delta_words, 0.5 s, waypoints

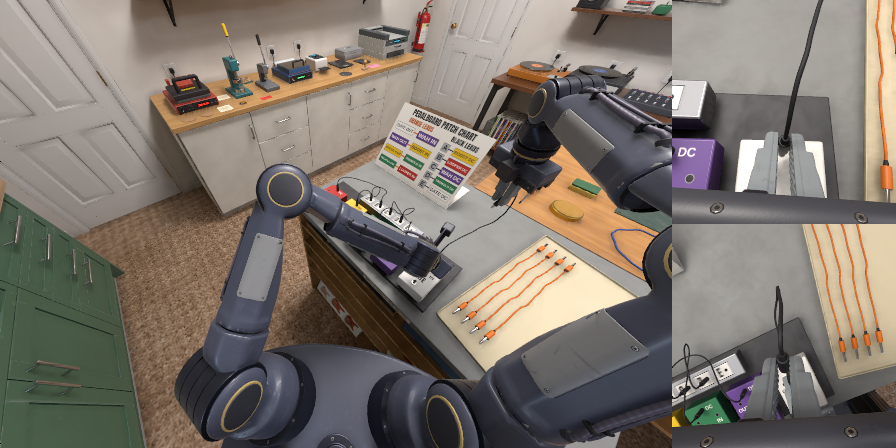R 395 371 393, 13 99 4, 34 0 -94, 10. L 300 582 354, 54 72 43, 61 1 -79, 9. Base. Camera 687, 0 77 64, 100 0 0

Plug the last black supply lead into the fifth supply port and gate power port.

R right 0 tipaway 0 close 10 L down 7 tipaway 0 close 9 B500500500
